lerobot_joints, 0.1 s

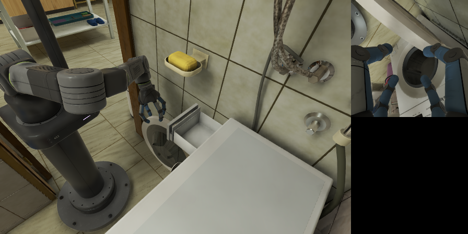R joints -2 78 73 120 75 -85 -43, 298 344 711, 38 -8 -92, 89 -21 39, 78, tips 0 -50 147, 43 0 147, 0 44 147, -43 0 147. Camera 734 -118 1362, -39 57 -72, 80 59 3
{"j1.pos": -2.4, "j2.pos": 78.3, "j3.pos": 72.9, "j4.pos": 119.6, "j5.pos": 75.0, "j6.pos": -85.5, "j7.pos": -43.2, "grip.pos": 52, "thumb_x.pos": 0.0, "thumb_y.pos": -50.3, "thumb_z.pos": 146.7, "index_x.pos": 43.2, "index_y.pos": 0.0, "index_z.pos": 146.9, "middle_x.pos": -0.2, "middle_y.pos": 43.9, "middle_z.pos": 146.8, "ring_x.pos": -43.2, "ring_y.pos": 0.0, "ring_z.pos": 146.6}

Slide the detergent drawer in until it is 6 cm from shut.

{"j1.pos": -3.7, "j2.pos": 74.5, "j3.pos": 68.2, "j4.pos": 120.4, "j5.pos": 67.3, "j6.pos": -87.9, "j7.pos": -42.4, "grip.pos": 46, "thumb_x.pos": 0.0, "thumb_y.pos": -44.9, "thumb_z.pos": 146.7, "index_x.pos": 36.0, "index_y.pos": 0.0, "index_z.pos": 145.4, "middle_x.pos": -0.2, "middle_y.pos": 35.8, "middle_z.pos": 145.3, "ring_x.pos": -35.6, "ring_y.pos": 0.0, "ring_z.pos": 145.2}
